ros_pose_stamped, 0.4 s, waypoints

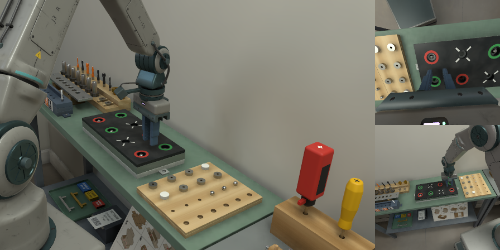R 531 125 77, 0 0 -100, 23 97 0, 26. Base. Camera -146 -526 552, 72 56 -42, 64 -77 6
pose: {position: {x: 0.5306, y: 0.1254, z: 0.0768}, orientation: {x: -0.117, y: -0.993, z: -0.001, w: 0.001}}
gripper: {position: 0.0262}
base: {forward: 0.0000, left: 0.0000, turn_left: 0.000}

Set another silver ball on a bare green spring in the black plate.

pose: {position: {x: 0.5174, y: -0.0261, z: 0.0765}, orientation: {x: -0.117, y: -0.993, z: 0.000, w: 0.001}}
